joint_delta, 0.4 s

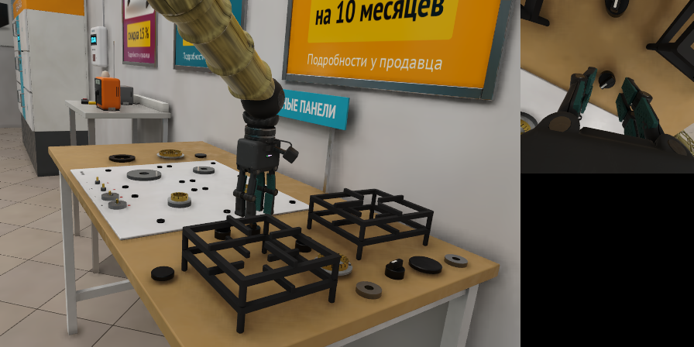R joints 114 50 43 91 -73 -62 -73, 793 -420 62, 0 0 -100, -98 -22 0, 45. Torso joints 657. Base. Camera 298 -1084 344, 59 77 -24, 81 -59 7

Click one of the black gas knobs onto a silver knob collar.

R494497497499499508502500
